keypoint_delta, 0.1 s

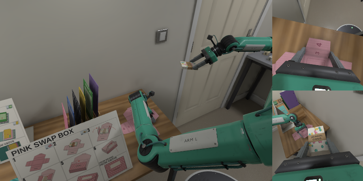R 337 476 844, -79 62 3, 4 0 100, 63. L 80 762 695, 39 90 21, 48 0 -88, 85. Base. Camera 781, -1 62 78, 100 1 0

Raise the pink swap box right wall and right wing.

R500500500501500513500500487 L524504469515491529501491509 B500500500
